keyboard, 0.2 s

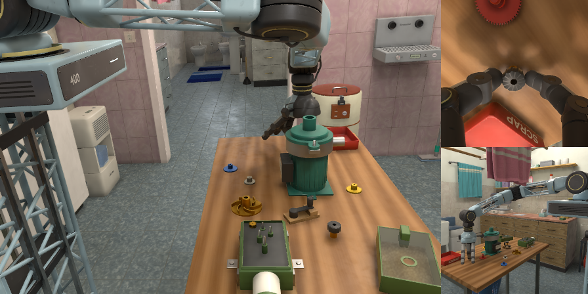R 231 456 1029, -1 100 -2, -68 1 73, 26, tips 0 -27 175, 30 126 156, 0 22 179, -30 126 156. Base. Camera 488, -3 39 92, 100 7 0

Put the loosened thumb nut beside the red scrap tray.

> r12 z8 thumb 0 -6 0 middle 0 7 0
